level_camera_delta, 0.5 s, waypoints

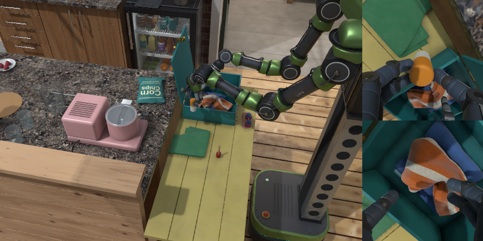R 146 1328 1529, -12 99 5, 78 6 62, 69, tips 0 -44 146, 12 42 146, -12 43 146. L 56 1258 1374, 0 100 0, -60 0 80, 24, tips 0 21 145, 12 -21 147, -12 -19 146. Base. Camera 1472, 0 72 70, 100 1 0

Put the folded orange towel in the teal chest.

R485546481492558489501t500500500i500500500m500500500 L500500500500500500485t500489496i500511496m500507498 B500500500
